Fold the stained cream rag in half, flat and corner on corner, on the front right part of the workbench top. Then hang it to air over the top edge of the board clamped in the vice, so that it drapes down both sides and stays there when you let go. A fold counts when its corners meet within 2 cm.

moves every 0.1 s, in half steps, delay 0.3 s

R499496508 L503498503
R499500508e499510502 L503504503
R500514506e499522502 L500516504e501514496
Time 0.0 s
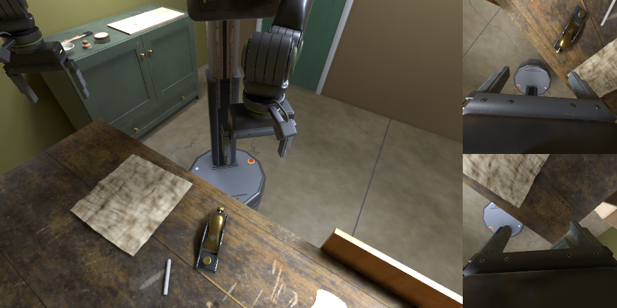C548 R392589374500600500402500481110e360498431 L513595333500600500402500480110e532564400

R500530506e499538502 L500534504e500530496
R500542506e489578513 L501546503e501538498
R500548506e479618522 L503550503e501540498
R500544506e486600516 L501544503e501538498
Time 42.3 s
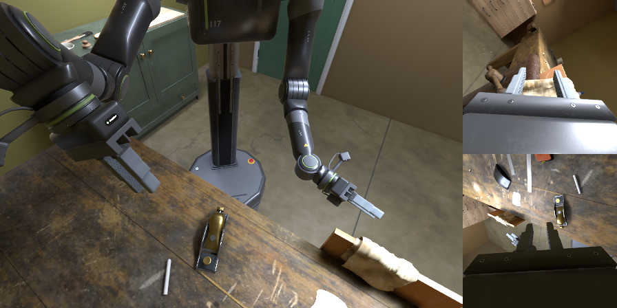C548 R469576300547587482419550531024e428569368 L599639325573507432465418454051e555615433

L518488543498524499500
L512488532500518500500
R501498503 L507492515500510500500
L502496505
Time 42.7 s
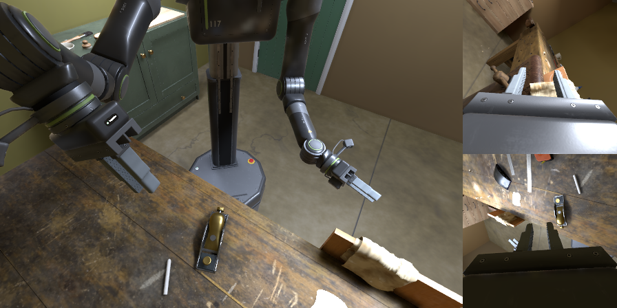C548 R469576299547587482419550531024e428569368 L603639337565507424460418458051e558622451

hold
hold
hold
hold
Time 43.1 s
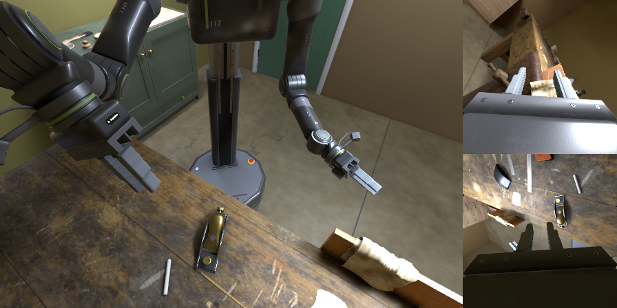C548 R469576300547587482419550531024e428569368 L605637341558507419457418462051e561623458

hold
hold
hold
hold
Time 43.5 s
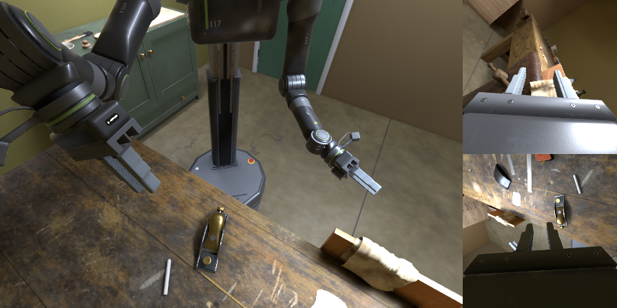C548 R469576300547587482419550530024e428569368 L605637341558507419457418462051e561623458

hold
hold
hold
hold
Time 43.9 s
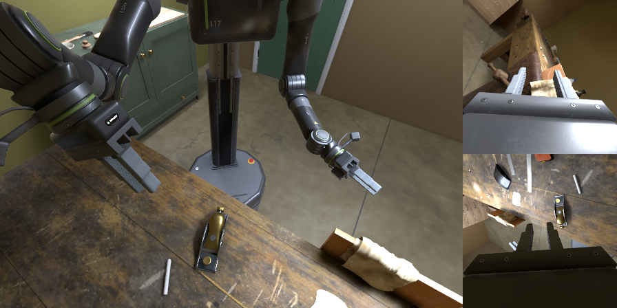C548 R469576299547587482419550531024e428569368 L605637341558507419457418462051e561623458

done
